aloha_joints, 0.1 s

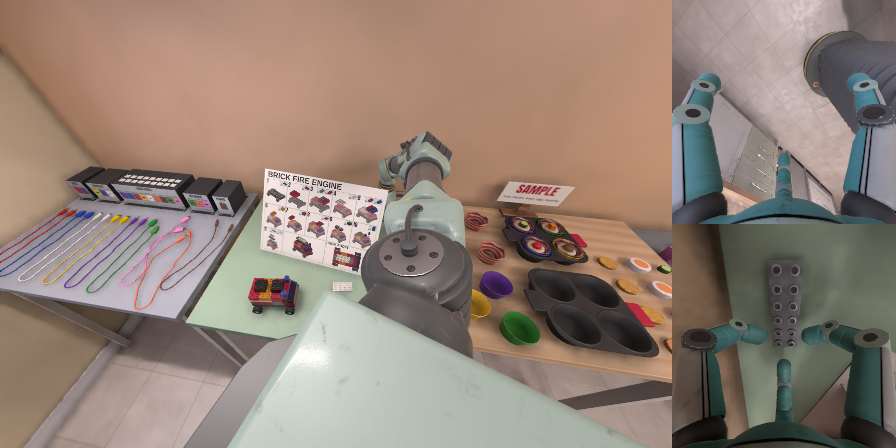R joints 70 82 -130 46 -57 56 25, 221 -780 19, 1 -3 -100, 8 100 -3, 43, tips 0 -29 133, 25 15 133, -25 15 133. L joints 126 86 -92 130 -127 151 -88, 269 407 380, 0 0 -100, 25 -97 0, 142, tips 0 82 147, 71 -41 147, -71 -41 147. Torso joints 418. Base. Head -62 45. Camera 61 -73 675, 33 -62 -71, -88 -47 0
[2.200, 1.506, -1.603, 2.277, -2.219, 2.629, -1.538, 1.00, 0.000, 0.082, 0.147, 0.071, -0.041, 0.147, -0.071, -0.041, 0.147, 1.219, 1.437, -2.261, 0.795, -0.991, 0.971, 0.444, 0.30, 0.000, -0.029, 0.133, 0.025, 0.015, 0.133, -0.025, 0.015, 0.133, 0.418, 0.000, 0.000, 0.000, -1.082, 0.787]

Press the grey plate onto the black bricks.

[2.200, 1.506, -1.603, 2.277, -2.219, 2.629, -1.538, 1.00, 0.000, 0.082, 0.147, 0.071, -0.041, 0.147, -0.071, -0.041, 0.147, 1.128, 1.400, -2.247, 0.749, -0.886, 0.948, 0.398, 0.30, 0.000, -0.030, 0.133, 0.025, 0.015, 0.133, -0.026, 0.015, 0.133, 0.417, 0.000, 0.000, 0.000, -1.081, 0.787]
